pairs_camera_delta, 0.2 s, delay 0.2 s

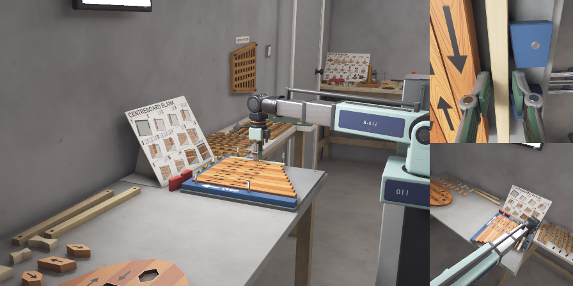R 171 65 1859, 0 97 25, 43 -23 87, 26. Base. Camera 1440, 0 -97 -26

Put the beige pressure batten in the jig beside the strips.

position x=+0 y=-5 z=-2 rotation rx=-0.1 ry=+0.0 rz=+0.1 grip=-4 | base forward=+0 left=+0 turn_left=+0.0
